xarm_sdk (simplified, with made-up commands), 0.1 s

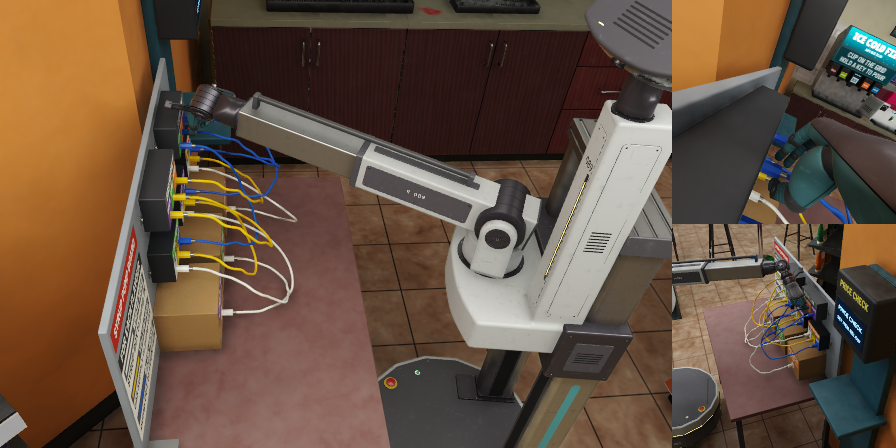R 852 -360 1135, 29 -12 -95, 7 -99 14, 23, tips 15 28 122, 24 67 123, 6 67 123, -8 31 79, -18 32 70. Base. Camera 445 1074 2095, -1 -75 -66, -100 -4 6
arm.set_servo_cartesian([852.2, -360.3, 1135.0, 171.4, -16.3, 6.4])
arm.set_gripper_position(214)
arm.move_thumb(15.1, 28.3, 122.2)
arm.move_index(23.8, 66.8, 122.9)
arm.move_middle(6.1, 66.7, 123.1)
arm.move_ring(-8.4, 31.5, 78.6)
arm.move_little(-17.7, 32.4, 69.9)
base.move(0.0, 0.0, 0.0)

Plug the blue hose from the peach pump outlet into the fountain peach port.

arm.set_servo_cartesian([835.4, -356.0, 1153.2, 171.7, -16.3, 6.3])
arm.set_gripper_position(210)
arm.move_thumb(14.9, 28.1, 122.3)
arm.move_index(23.7, 66.9, 122.9)
arm.move_middle(6.2, 66.6, 123.1)
arm.move_ring(-8.6, 31.3, 78.3)
arm.move_little(-17.6, 32.6, 70.5)
base.move(0.0, 0.1, 0.0)
